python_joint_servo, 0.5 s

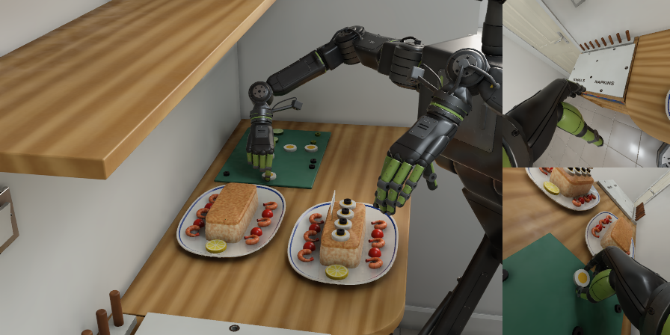R joints 102 107 -126 86 129 -62 -94, 254 -540 23, -1 1 -100, 57 82 0, 22, tips 15 21 125, 15 72 126, 6 44 74, -10 40 66, -22 39 59. L joints 97 51 -67 125 74 -99 68, 430 178 317, 0 0 -100, -100 0 0, 96, tips 15 12 123, 21 -106 124, 4 -106 125, -13 -107 122, -28 -104 102. Torso joints 433. Base. Camera 1171 915 858, -46 -78 -43, -85 52 -4
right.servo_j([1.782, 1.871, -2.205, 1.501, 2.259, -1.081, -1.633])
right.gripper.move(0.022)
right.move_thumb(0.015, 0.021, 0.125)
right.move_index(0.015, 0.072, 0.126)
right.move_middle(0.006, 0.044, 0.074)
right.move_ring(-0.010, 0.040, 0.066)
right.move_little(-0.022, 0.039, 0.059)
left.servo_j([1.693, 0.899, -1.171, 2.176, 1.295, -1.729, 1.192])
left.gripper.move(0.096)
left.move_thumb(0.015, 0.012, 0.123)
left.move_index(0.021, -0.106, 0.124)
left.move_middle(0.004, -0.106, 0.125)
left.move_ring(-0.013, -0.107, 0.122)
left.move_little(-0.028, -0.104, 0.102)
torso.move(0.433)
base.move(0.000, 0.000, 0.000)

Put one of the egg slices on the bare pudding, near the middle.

right.servo_j([1.781, 1.870, -2.208, 1.500, 2.257, -1.078, -1.633])
right.gripper.move(0.007)
right.move_thumb(0.016, 0.024, 0.123)
right.move_index(0.015, 0.067, 0.126)
right.move_middle(0.007, 0.044, 0.071)
right.move_ring(-0.010, 0.040, 0.064)
right.move_little(-0.021, 0.039, 0.057)
